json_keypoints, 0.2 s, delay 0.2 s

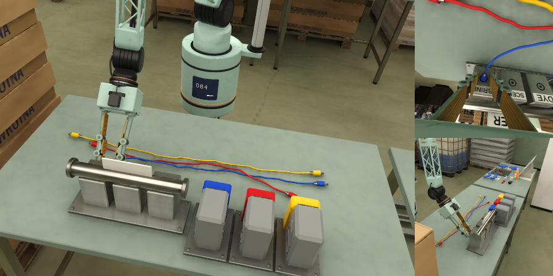R 830 -186 86, 70 0 -71, -1 100 0, 38. Camera 1548 204 866, -76 -9 -65, -18 98 7
{"arm": {"points": [745.2, -186.1, 171.1, 830.1, -214.7, 86.0, 829.6, -156.5, 85.8]}}

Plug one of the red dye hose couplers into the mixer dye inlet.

{"arm": {"points": [735.3, -183.3, 181.4, 819.1, -214.9, 96.3, 820.6, -156.7, 96.1]}}
